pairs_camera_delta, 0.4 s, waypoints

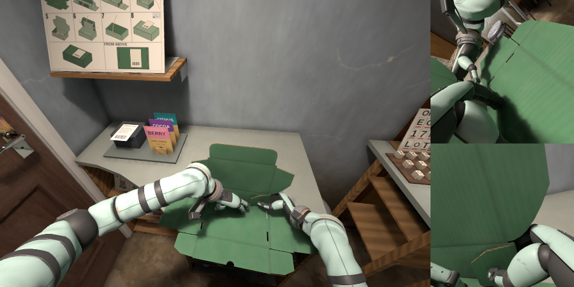R 150 189 589, -84 22 49, 26 -64 72, 9, tips 13 30 103, 18 51 105, 4 51 104. L 49 223 584, 4 66 75, -100 -1 5, 76, tips 13 5 104, 18 -84 105, 3 -83 105. Base. Head 8 34. Camera 1368, -2 -75 -66

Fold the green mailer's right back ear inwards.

R: position x=+8 y=+5 z=-6 rotation rx=-0.2 ry=-6.7 rz=-5.9 grip=+2 thumb thumb_x=+0 thumb_y=-2 thumb_z=+0 index index_x=+0 index_y=+1 index_z=+0 middle middle_x=+0 middle_y=+2 middle_z=+0 | L: position x=+0 y=+8 z=+8 rotation rx=-0.3 ry=+0.2 rz=-0.2 grip=-15 thumb thumb_x=+3 thumb_y=-13 thumb_z=+2 index index_x=+0 index_y=+3 index_z=+1 middle middle_x=+1 middle_y=-2 middle_z=+0 | base forward=+0 left=+0 turn_left=+0.0
